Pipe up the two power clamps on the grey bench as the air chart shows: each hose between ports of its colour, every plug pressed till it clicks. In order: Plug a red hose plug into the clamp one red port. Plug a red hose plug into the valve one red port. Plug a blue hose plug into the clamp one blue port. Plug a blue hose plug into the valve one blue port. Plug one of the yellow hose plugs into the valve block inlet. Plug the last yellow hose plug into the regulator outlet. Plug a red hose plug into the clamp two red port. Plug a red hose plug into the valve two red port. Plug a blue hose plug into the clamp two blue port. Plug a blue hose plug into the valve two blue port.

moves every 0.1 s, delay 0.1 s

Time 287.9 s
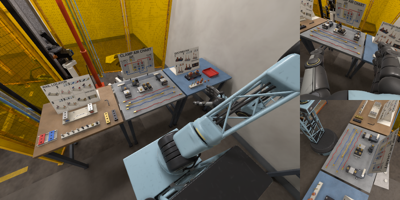C550 R608655392440534573572484567152t500408676i530590678m500590678r470590678e608528312

hold
Ri500503499r500503499
Ri500513494r500513494
Ri500520490r500520490
Ri500528483r500528483
Ri500521485r500521485
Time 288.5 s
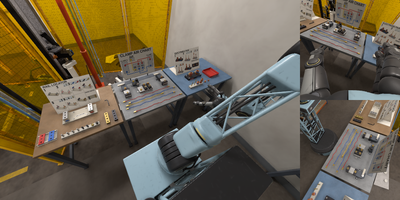C550 R608655392440534573572484567152t500408676i530606671m500590678r470606671e608528312

Ri500511491r500511491
Ri500505496r500505496
Ri500503497r500503497
Ri500507494r500507494
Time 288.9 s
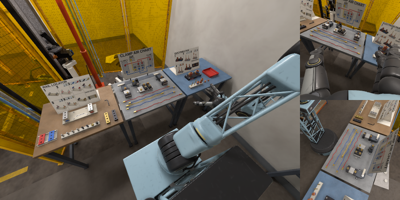C550 R608655392440534573572484567152t500407676i530619662m500590678r470619662e608528312

R493503511502501496500t500504500m500497500
R481507528506503490500t500507500m500493500
R473510540507505485500t500510500m500490500
R471511542507506483500t500510500m500490500e487495514
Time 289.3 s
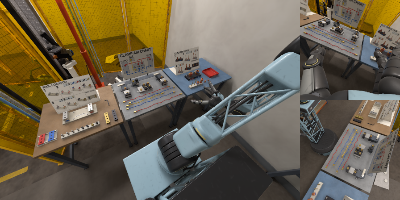C550 R601658402447536577572470563145t500414676i530625657m500583679r470625657e605527315

R472509541506506482500t500510499m500490499e486495515
R473508540505505482500t500508499m500490499
R473507541503505482500t500507500m500490500
R473507541502506481500t500506500m500490500
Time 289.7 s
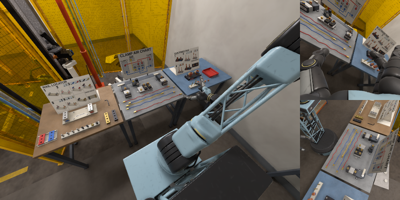C550 R592662418460540583566450556123t500424676i530625657m500571678r470625657e601526321

R474506538500506482500t500507500m500489500
R477504535499506483500t500508500m500489500
R479503532498506484500t500508500m500489500e468493522
R481503529497506485500t500508500m500489500e471494519
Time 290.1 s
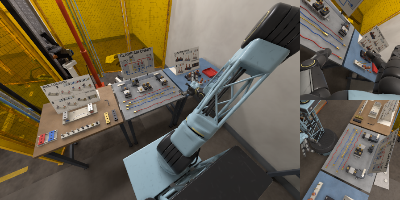C550 R582664434477548585556435551103t500432676i530625657m500558678r470625657e589524332

R483502527497505486500t500508499m500488497e468495520
R485502525496505488500t500509500m500488492
R485502524495505489500t500509500m500488488
R486501522495505489500t500510500m500490486
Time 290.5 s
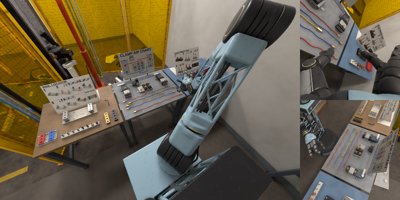C550 R575666446494555583545427552075t500442676i530625657m500540670r470625657e573522342

R488502521494505490500t500509500m500491490
R489502520494504491500t500509495m500491494
R489501519494504492500t500510490m500497498
R490501518493504492500t500511486m500497500
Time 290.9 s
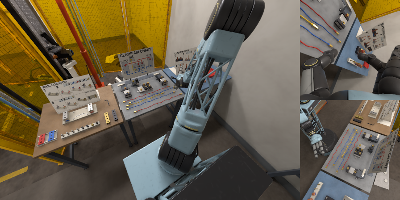C550 R570667455505562578539427556052t500454672i530625657m500530660r470625657e559521348

R490502518493504492500t500511486m500497500
R491502517493504493500t500510491
R492503516493503494500t500508495
R493502516493503495500t500504501
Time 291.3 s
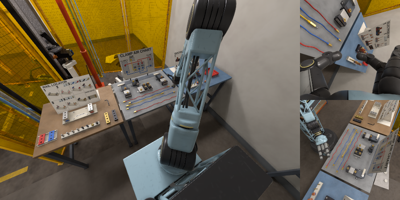C550 R566669462515569571534429562036t500468657i530625657m500527660r470625657e544522354

R493503516492503495500t500499503i500498502m500491496r500498502
R492505517491502495500t500495500i500499500m500499500r500499500
R492505517490502495500t500499499
R492505518490502496500t500504499i500501499m500504502r500501499
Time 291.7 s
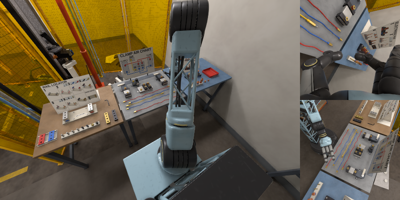C550 R564670468520575563532434568034t500466659i530622659m500523659r470622659e533524358

R491508522488501496500i500503497r500503497
R491513526485500497500i500503497r500503497
R490516529482499498500i500505496r500505496
R491519528481497500500i500503497r500503497
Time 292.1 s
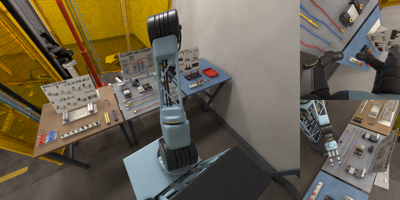C550 R560676479524587544529451582032t500471658i530620661m500526660r470620661e512536370

R493521526482496502500
R495523525483495504500i500505496r500505496
R495525525485494507500i500505496r500505496
R496527524486493509500
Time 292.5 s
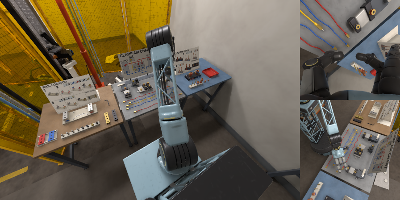C550 R557685488518596523525473593032t500471658i530621661m500526660r470621661e513548380

R497528523486492510500i500503497r500503497
R497529522487492511500
R498521515492495509500
R500509506497498505500
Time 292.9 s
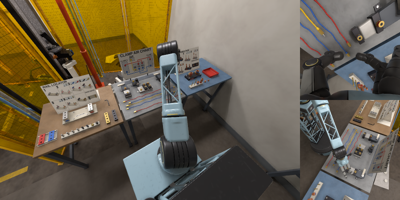C550 R555697497503600504517495598032t500471658i530624657m500526660r470624657e527569394

hold
hold
hold
hold
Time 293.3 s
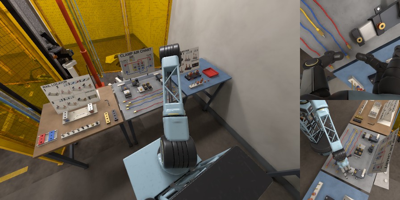C550 R554698498500600503517497599032t500471658i530625657m500526660r470625657e530573396

R504516498
R507533498
R509542497
R509539498
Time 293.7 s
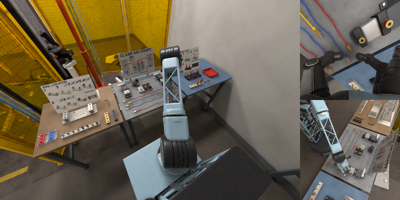C550 R557709497500600503517497599032t500471658i530625657m500526660r470625657e532579398

R509538496
R508537498
R505530499
R502521500
